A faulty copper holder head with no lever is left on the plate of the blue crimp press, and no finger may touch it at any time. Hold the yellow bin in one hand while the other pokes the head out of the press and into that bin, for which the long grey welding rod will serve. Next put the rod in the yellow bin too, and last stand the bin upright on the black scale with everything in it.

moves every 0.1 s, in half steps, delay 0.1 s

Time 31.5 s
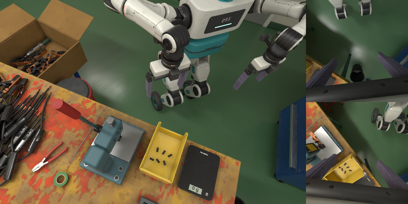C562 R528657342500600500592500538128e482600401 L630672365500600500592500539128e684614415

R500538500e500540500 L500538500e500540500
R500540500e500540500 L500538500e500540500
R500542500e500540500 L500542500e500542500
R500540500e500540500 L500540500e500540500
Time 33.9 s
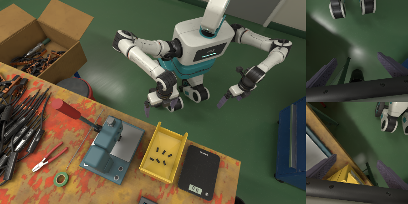C562 R528705342500600500592500538128e482647401 L630719365500600500592500539128e684661416

hold
hold
R494502503500508500460 L496502499500498503460
R487502505500518500460 L493500496500494506460
R476500510500532500460 L487498493502490510460
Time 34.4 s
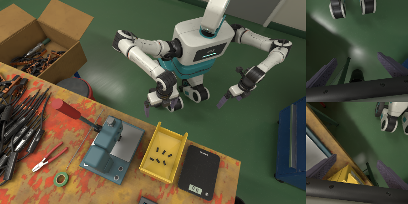C562 R527705343500600500594500534128e481648402 L629719364498600500592501540128e684662416

R466500515500546500500 L481498491503486514500
R459502519500556500460 L474498486503480520460
R457502519501562501460 L468498484503474525472
R455500521501562501460 L466496481504472528500
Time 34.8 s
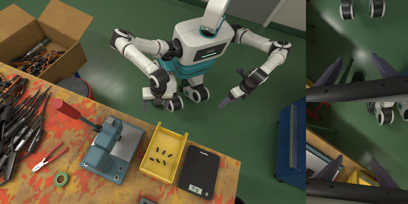C562 R520705346500600499600500498088e477651408 L624719362486599501585511551076e685665415

R455502521500562500460 L463496478504472528500
R454502520500562500476e485500539 L464494477504472528500
R454500520501562501500 L463494478504472528500
R455500521501562501500 L464494480502470530500
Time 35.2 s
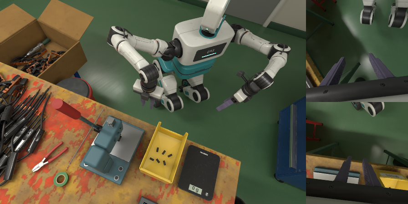C562 R510705351500600499588499452034e473652417 L616717357465594500568526569075e688669414

R455502521501562501500 L463494478504470531500
R457500519501562501500 L465492475505472530500
R457500519500562500500e507482542 L465492475504472528500
R455500518500562500500 L466492478504470528500
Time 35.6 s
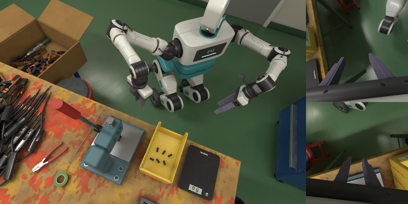C562 R500705355500600500556500417034e473650426 L608716353446584493544535583075e691675415

R454498520500564503500 L466492478502472530500
R455502515501562501500 L465492475502472530500
R458502512500562500500 L468490475504470528500
R456504508500562500500 L468490475505472530500e514516508
